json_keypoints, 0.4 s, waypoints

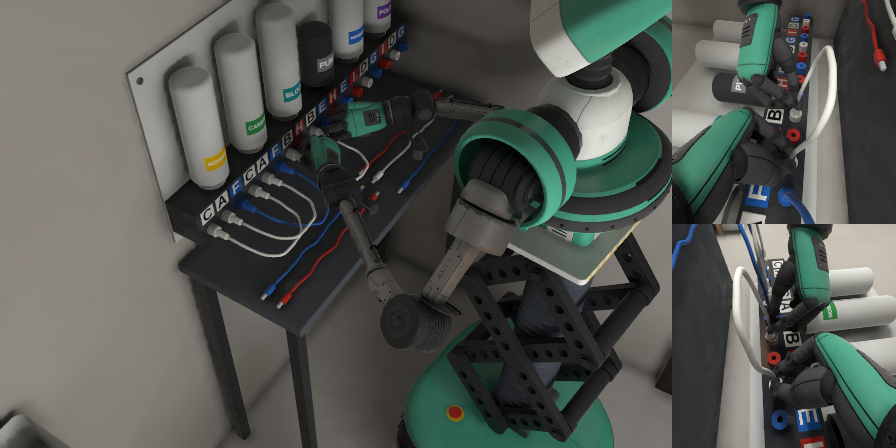R 543 88 134, 80 21 -56, 5 91 41, 0, tips 18 39 125, 26 54 127, 5 49 124, -10 41 63, -22 40 58. L 526 187 133, 82 5 -57, -34 84 -42, 0, tips 16 -39 125, 23 -55 126, 5 -44 118, -10 -40 61, -21 -39 55. Base. Camera -390 1026 1241, 48 -49 -73, -73 -68 -3
{"right": {"points": [446.7, 62.1, 200.6, 542.5, 78.6, 129.6, 543.5, 96.8, 137.9], "thumb": [18.4, 39.0, 125.0], "index": [26.3, 53.5, 126.7], "middle": [5.5, 49.4, 123.6], "ring": [-9.9, 40.6, 63.3], "little": [-21.6, 39.7, 57.8]}, "left": {"points": [427.3, 180.9, 200.8, 522.5, 195.3, 128.4, 529.3, 178.5, 136.8], "thumb": [15.6, -38.8, 125.0], "index": [22.8, -54.8, 126.4], "middle": [5.3, -44.0, 118.4], "ring": [-9.8, -40.2, 61.0], "little": [-21.0, -39.1, 55.5]}, "base": [0.0, 0.0, 0.000]}

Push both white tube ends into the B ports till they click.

{"right": {"points": [455.2, 66.1, 196.1, 552.0, 80.2, 125.9, 553.2, 98.5, 134.1], "thumb": [16.1, 47.8, 122.5], "index": [22.3, 44.6, 123.8], "middle": [5.5, 49.2, 123.5], "ring": [-9.9, 40.9, 63.9], "little": [-21.4, 39.8, 57.8]}, "left": {"points": [437.7, 181.9, 197.3, 533.3, 198.2, 125.9, 540.3, 181.4, 134.3], "thumb": [15.9, -50.6, 122.1], "index": [22.7, -45.0, 123.9], "middle": [6.0, -52.7, 123.9], "ring": [-9.8, -40.9, 61.9], "little": [-21.2, -39.9, 56.1]}, "base": [1.3, 0.3, 0.000]}
